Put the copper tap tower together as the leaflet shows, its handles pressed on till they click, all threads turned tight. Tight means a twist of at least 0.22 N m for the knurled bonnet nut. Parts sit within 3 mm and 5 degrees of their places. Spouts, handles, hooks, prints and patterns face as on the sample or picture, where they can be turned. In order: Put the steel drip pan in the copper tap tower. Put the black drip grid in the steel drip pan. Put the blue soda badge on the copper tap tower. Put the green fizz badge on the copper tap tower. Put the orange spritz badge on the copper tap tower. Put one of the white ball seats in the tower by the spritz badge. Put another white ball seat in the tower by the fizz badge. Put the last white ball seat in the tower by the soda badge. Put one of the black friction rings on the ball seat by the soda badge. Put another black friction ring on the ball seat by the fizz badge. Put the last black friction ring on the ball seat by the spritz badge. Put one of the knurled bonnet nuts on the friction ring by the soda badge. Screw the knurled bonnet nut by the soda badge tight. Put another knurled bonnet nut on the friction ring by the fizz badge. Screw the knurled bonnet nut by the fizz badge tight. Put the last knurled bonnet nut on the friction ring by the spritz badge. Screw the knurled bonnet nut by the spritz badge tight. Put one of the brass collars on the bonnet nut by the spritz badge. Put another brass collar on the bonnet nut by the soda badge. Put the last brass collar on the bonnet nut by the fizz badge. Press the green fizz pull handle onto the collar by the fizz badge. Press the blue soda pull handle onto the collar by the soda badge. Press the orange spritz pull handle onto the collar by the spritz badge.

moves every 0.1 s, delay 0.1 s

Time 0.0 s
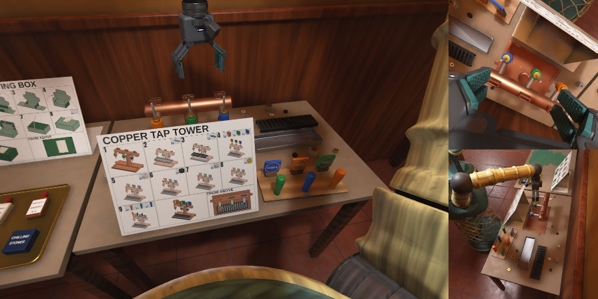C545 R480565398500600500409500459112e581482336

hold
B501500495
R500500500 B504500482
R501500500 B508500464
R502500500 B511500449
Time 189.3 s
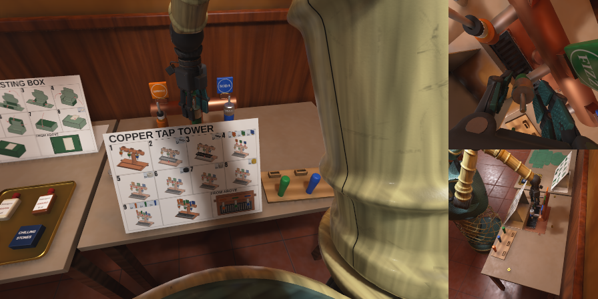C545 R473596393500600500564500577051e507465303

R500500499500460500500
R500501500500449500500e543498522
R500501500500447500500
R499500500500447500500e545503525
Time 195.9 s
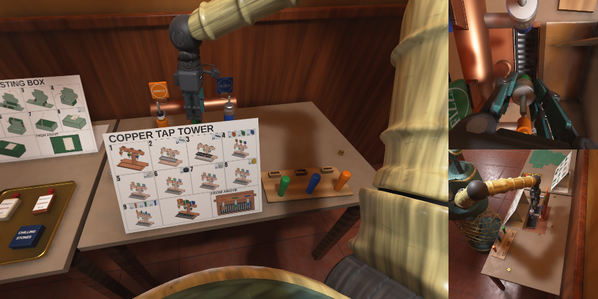C545 R473597393500600500488500401034e577494349

R499499500500503500516
hold
hold
R499500499
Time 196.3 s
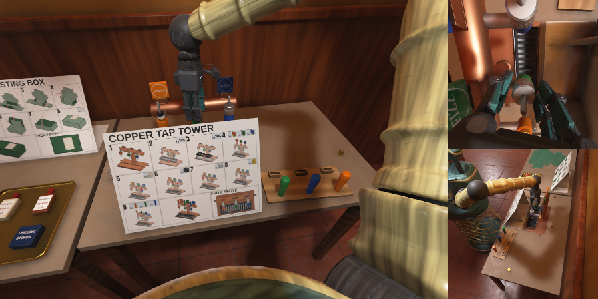C545 R473596393500600500486500401050e577494349

hold
hold
hold
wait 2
R499489500
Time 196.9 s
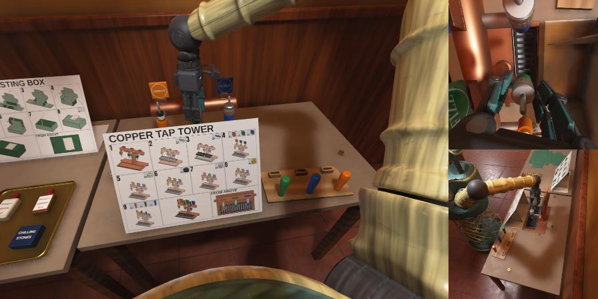C545 R473597393500600500485500401050e577494349

R499477500e504495494
R499464499e506492491
R499458499e505490489
R495462499e500490491
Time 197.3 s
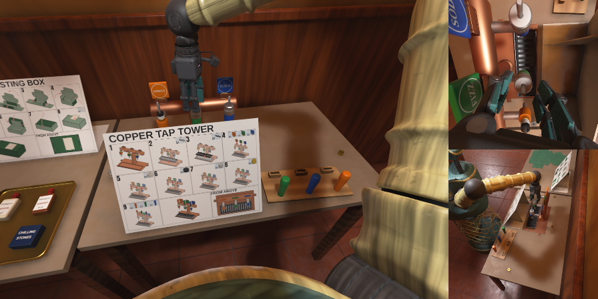C545 R473583393500600500485500401050e579490345

R488473498500499500500
R475488495499498500500
R463499493499498500503
R454508492499498500500e461500509
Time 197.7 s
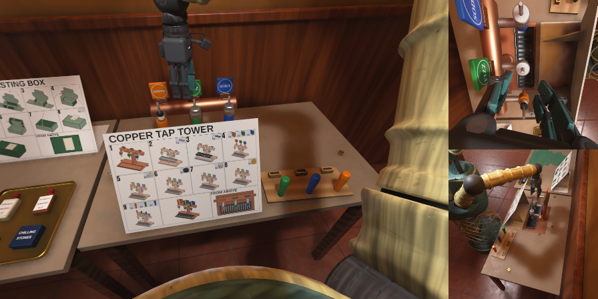C545 R463576391500600499487499401053e570487345

R451515493500498501500e457504512
R451521494e456506512
R452524495500499501500e455508511
R453528493e455510510
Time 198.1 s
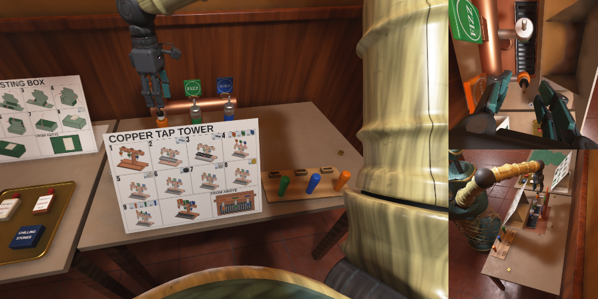C545 R442584388500600498490498401053e551490350

R456531491501500500500e457511509
R459534489
R462535486501501501500
R463536483501502501500
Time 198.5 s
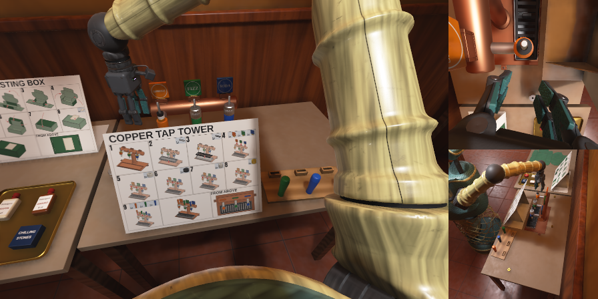C545 R424599383500600499489499401053e532495353

R464536482
R465538481500502500500e461516503
R467538481500502500500e462518503
R468538481500502501500e462517500
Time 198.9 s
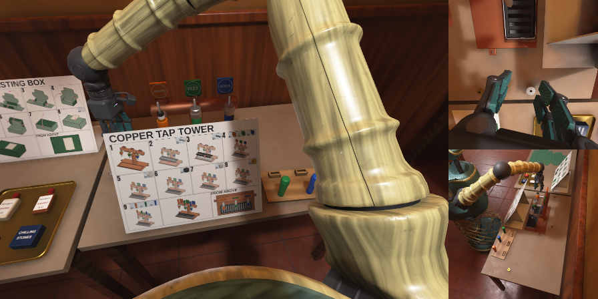C545 R408615374500600499486499401053e513501353

R469538481501502501500e462518498
R474538484501502500500
R481537488
R490528494500501501500
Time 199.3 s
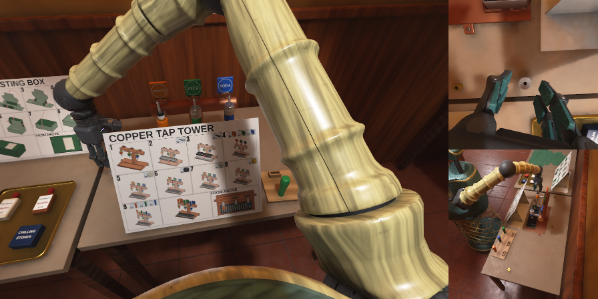C545 R397631367501600500484500401053e498509352

R497518497
R500508499
hold
R500500500
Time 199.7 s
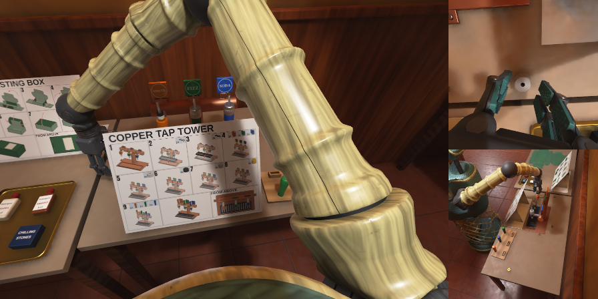C545 R396636366500600500483499401053e496511353

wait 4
R501500500
hold
hold
hold
R500506500
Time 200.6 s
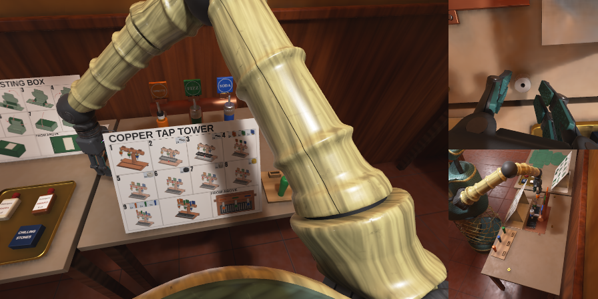C545 R396636366500600500483499401053e496511353

R500513500
R499519500e495511505
R499520500
R500518500
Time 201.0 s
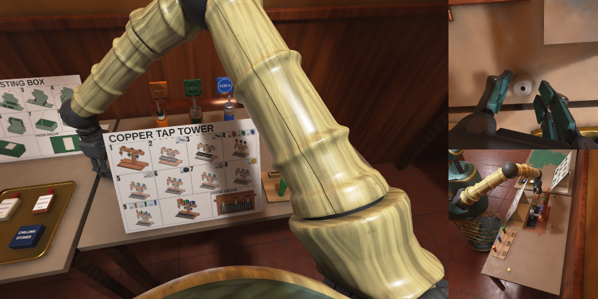C545 R396643366500600499483499401053e494515355

R500513500
R500506499
R500502499
hold
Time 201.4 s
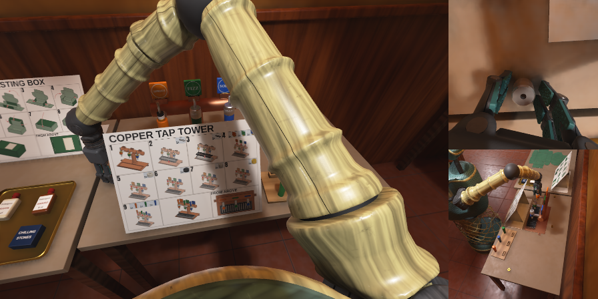C545 R396647366500600499483499401053e492517355

R500500500500500500460
R500500500500500500460
R500500500500500500460
R500500500500500500460
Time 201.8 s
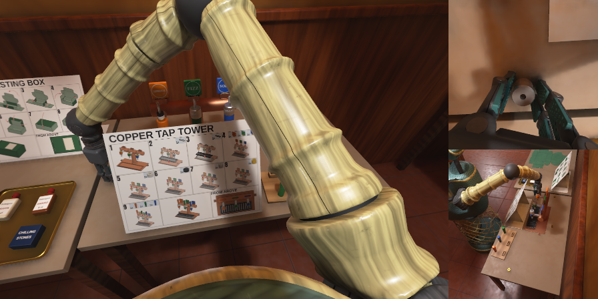C545 R396647366500600500483499401034e492517355

hold
hold
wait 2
R501490500
R502478500500499500500
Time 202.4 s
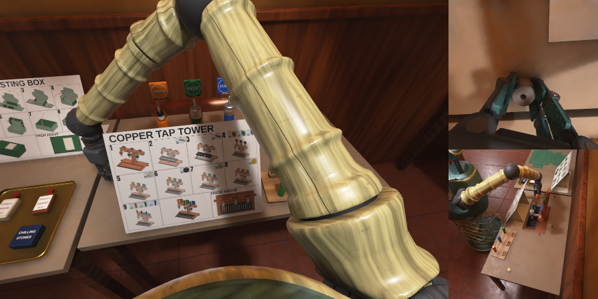C545 R396646366500600499483499401033e493516354

R506463502500496500500e519483499
R511454504500493500500e527480500
R518451507500490500500e534479501
R523452509499488500500
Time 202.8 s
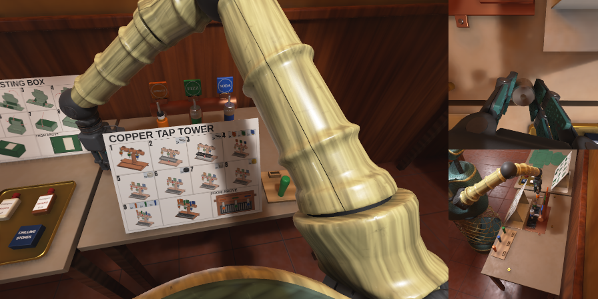C545 R401628368499600500493500400033e504507354

R525454510499486499500
R527455511500485499500
R528456511500485500500e541487503
R529456511500485500500e542490504
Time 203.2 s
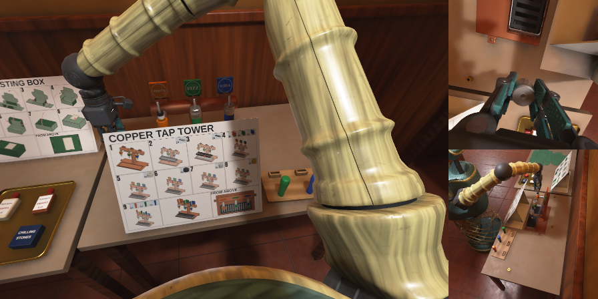C544 R413608373499600500515500401033e522500355

R530458512500484499500e540492502
R530458512500483499500
R531459513499483499500
R533460514499484499500
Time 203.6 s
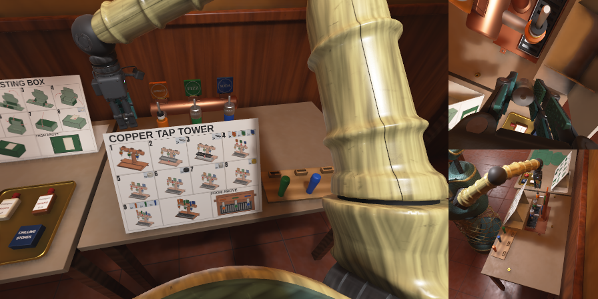C545 R426590379499600499539500408033e540496355

R535463516500484500500e540498500
R535468516500483500500e540502501
R532477514500485499500e532503501
R525487511500489499500e524503501
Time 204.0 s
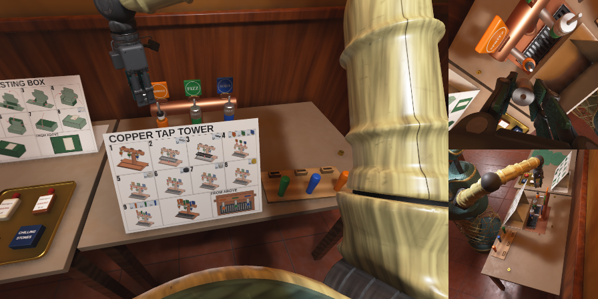C545 R441576386499600499560500420033e556496355

R515498507500494499500e514504501
R507505503500497499500
R502506501
hold
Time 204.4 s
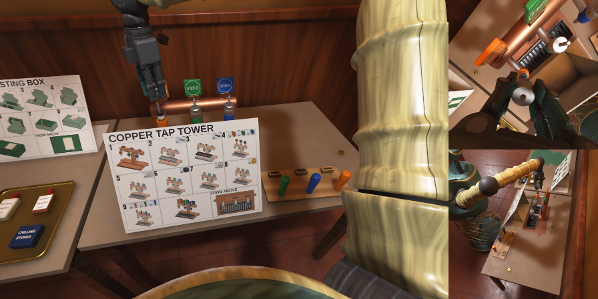C545 R445576388500600499565499424033e560497356

hold
hold
R499504500
R499509500
R500511500
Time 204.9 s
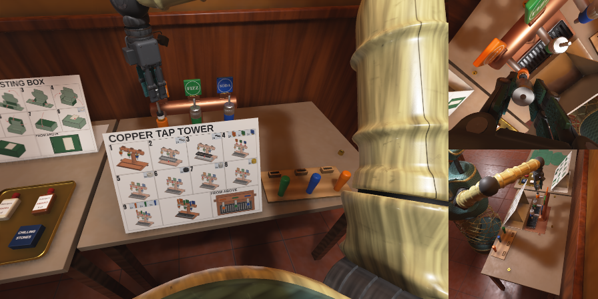C545 R445578388500600499565499424033e560498356

R500512499
R500517499
R500522500
R500525500e500510508
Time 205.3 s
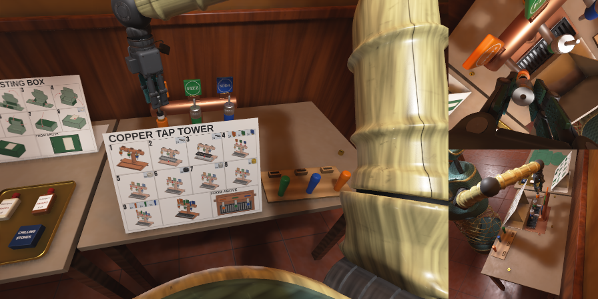C545 R445585388500600499565499424033e559500358

R500525499
R500520500
R500513500
R499507499
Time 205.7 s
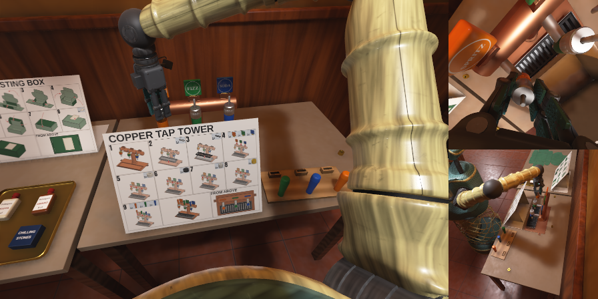C545 R445594388500600499564499424033e558503360

hold
hold
R500500500500522500500
R500500500500544500500e492483488
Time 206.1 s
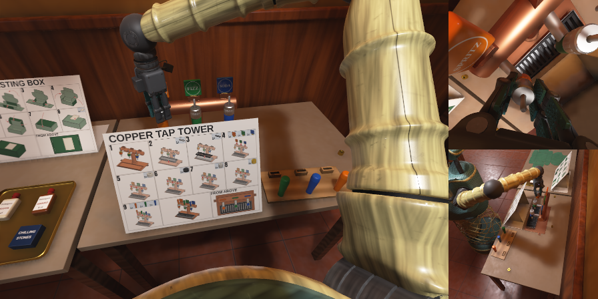C545 R445595388500600499561499421033e557502359

R500500500500552500500
R500500500500552500500e487478483
R500500500500553500500
R500500500500553500500e483476480
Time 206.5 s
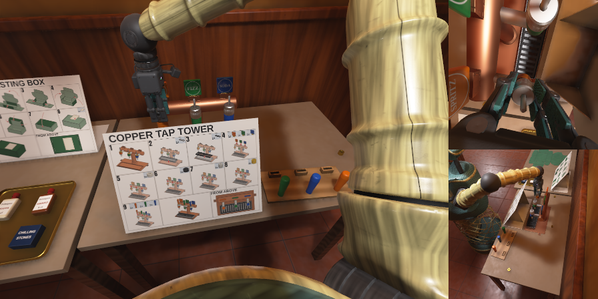C545 R445595388500600499489499401033e552492352

R500500500500552500500
R500500500500552500500e480478478
R500500500500552499500
R501500500500552499500e476479475
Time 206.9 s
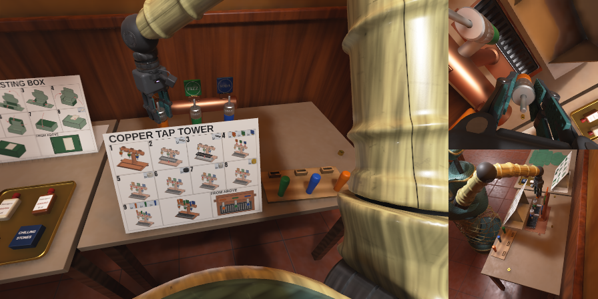C545 R445596388499600499421499438033e543482342

R501500500500553499500
R501500500500553499500e472481473
R501500500500552499500
R501500500500552499500
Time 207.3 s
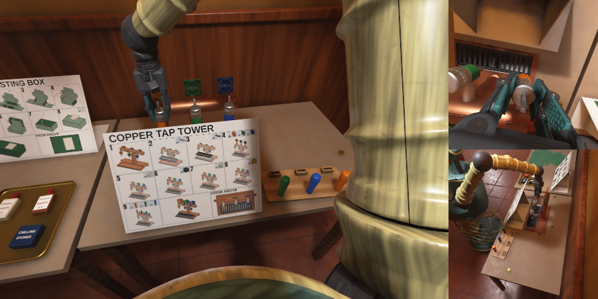C545 R445596388499600499401499513033e531474331

R501499500500553499500e466486471
R501499500500552499500
R501499500500552499500
R501499500500552499500e463494470
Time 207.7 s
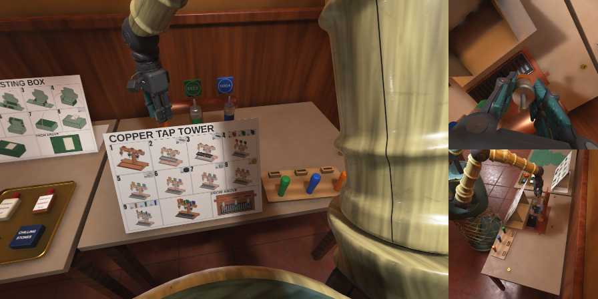C545 R445596388499600499439500579033e517469318

R501499500500552499500
R501499500500553499500e461498471
R501499500500553499500
R501498500499550499500
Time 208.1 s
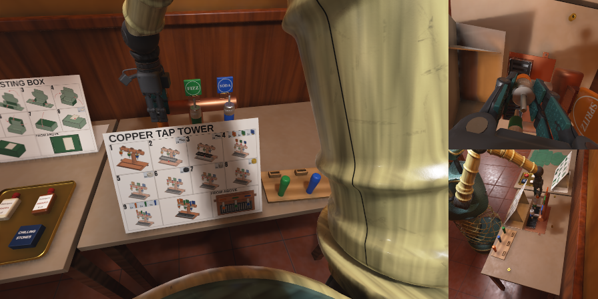C545 R445596388499600500515500599033e501468306

R501498500499540499500e470505480
R501498500499528499517e486503491
R501498500500514499500
R501498500500504499500
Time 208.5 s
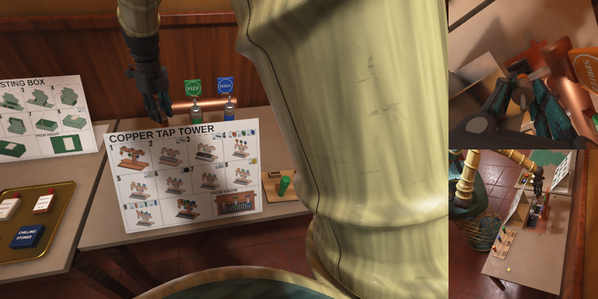C545 R445596388499600500563500578038e493469300

hold
R500501500499496500500
R500501500499478500500e519497514
R500501499500458500500
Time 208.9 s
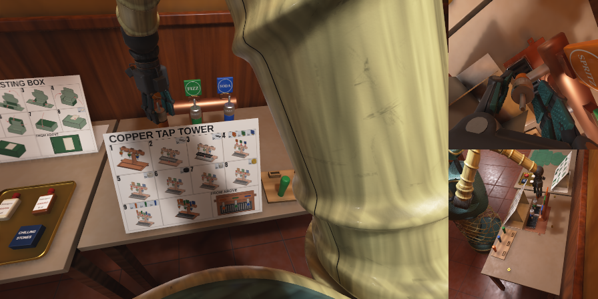C545 R445596388500600499559500581050e496469302

R500501500500448500500e538497527
R500500500500447500500
R500500500500447500500e539501530
R500500499500447500500
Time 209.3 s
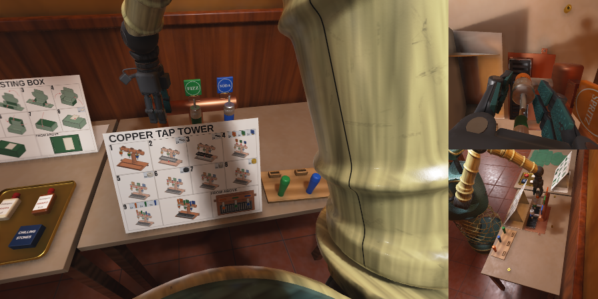C545 R445596388500600500486500599050e512468314

R500500500499448500500
R499500500499448500500e537511531
R499500500500447500500
R500500500500447501500
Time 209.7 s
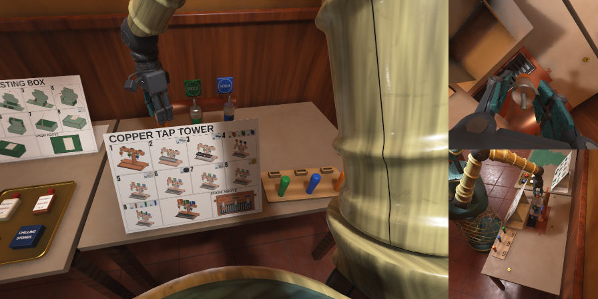C545 R445596388500600500419500559050e527472327

R500500499500448500500e533516530
R500501499500448500500
R500501500499448500500
R499500500500447500500e526522527
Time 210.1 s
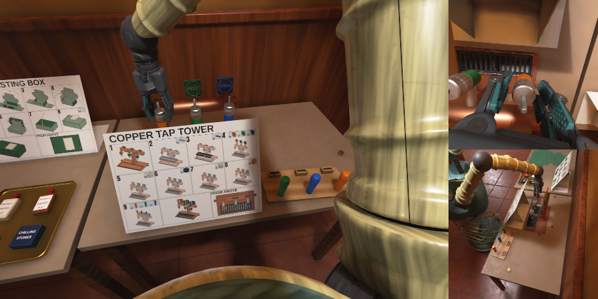C545 R445596388500600500401500484050e540480340

R499500500500447500500
R500500499500448500500e523524524
R500500499500448500500
R500500500500447500500
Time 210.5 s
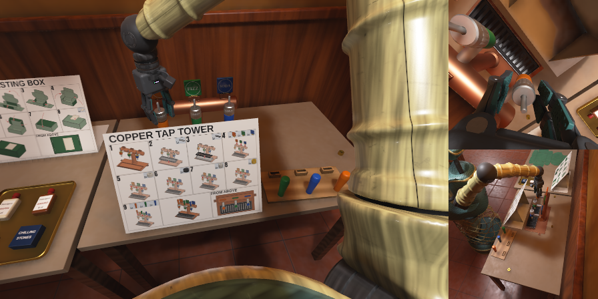C545 R445596388500600500443500418050e550490350

R499500500500447500500e517525521
R499500500500447500500
R500501500500447500500e513524518
R500500499500448500500
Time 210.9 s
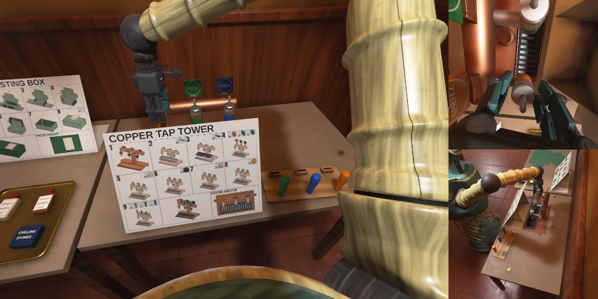C545 R445596388500600500520500402050e557500358

R499500499500448500500e510523515
R500500500500447499500
R500501500500447499500e508523514
R499500499500449500500
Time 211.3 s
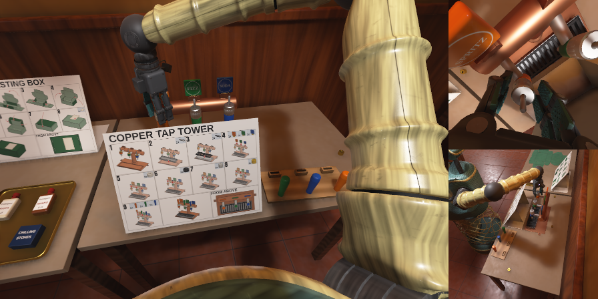C545 R445596388500600500584500446050e561510364

R500500499500459500500
R500500500500472500500
R499500500499486500500
hold
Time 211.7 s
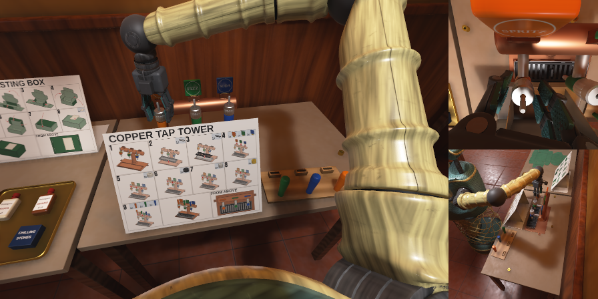C545 R445596388500600500600500497050e562514367

R500500499500500500500
R500499499501500500460
R500499500500500500460
R500500500500500500460
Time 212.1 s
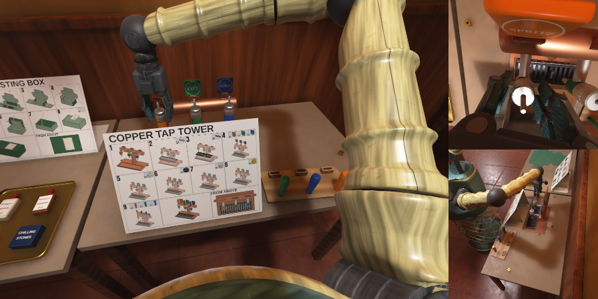C545 R445596388500600500600500498043e562514367

R500501500500500500467e501503502
Re501504502
hold
hold
